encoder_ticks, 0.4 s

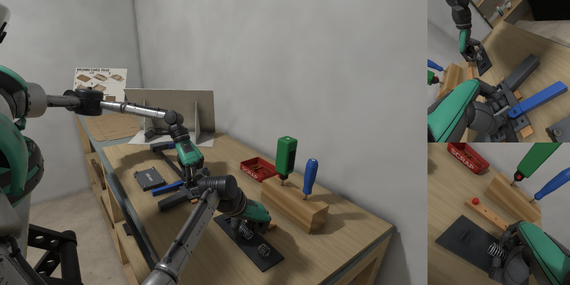R joints 30 49 -31 107 34 -69 35, 534 -255 25, 1 0 -100, 100 1 1, 10, tips 18 29 107, 18 63 108, 7 45 62, -10 43 56, -22 41 51. L joints 78 36 -85 84 103 -56 -52, 511 37 42, 6 0 -100, 1 100 1, 10, tips 16 -36 123, 24 -60 125, 7 -60 125, -10 -43 56, -22 -42 51. Torso joints 280. Base. Camera 190 -629 508, 49 77 -40, 84 -53 0
2389,2603,1695,3265,2435,1261,2448,10,18,29,107,18,63,108,7,45,62,-10,43,56,-22,41,51,2939,2453,1082,3009,3216,1412,1455,10,16,-36,123,24,-60,125,7,-60,125,-10,-43,56,-22,-42,51,280,0,0,2048

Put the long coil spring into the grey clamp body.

2389,2603,1694,3264,2434,1261,2448,0,18,33,104,19,58,106,7,44,63,-10,43,56,-21,41,52,2943,2456,1085,3013,3218,1405,1458,22,15,-26,125,24,-63,126,7,-64,126,-10,-41,58,-22,-40,53,280,0,0,2048
